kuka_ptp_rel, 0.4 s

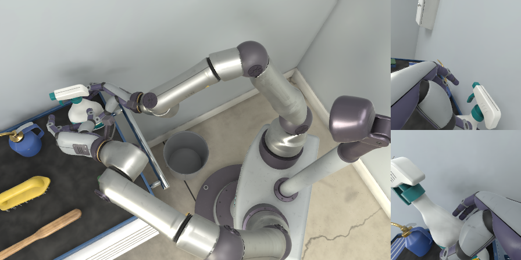R joints -27 35 91 65 -33 4, 674 -31 106, 69 60 -40, 66 -75 0, 74, tips 17 5 138, 27 95 138, 5 97 138, -16 99 134. L joints -15 25 76 154 -20 -106, 662 49 244, 47 -70 -54, -84 -54 -3, 49, tips 16 -2 137, 27 -99 139, 6 -36 98, -11 -31 89. Camera 292 318 1200, 4 -32 -95, -97 -25 5

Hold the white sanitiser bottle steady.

R: PTP_REL {A1 -0.03, A2 0.76, A3 -0.99, A4 0.34, A5 0.08, A6 -0.40}
R: GRIP(77.5)
R: SET_thumb({thumb_x 0.1, thumb_y -2.2, thumb_z -0.9})
R: SET_index({index_x -0.3, index_y 3.1, index_z 0.4})
R: SET_middle({middle_x 0.0, middle_y 1.0, middle_z 0.0})
L: GRIP(49.2)
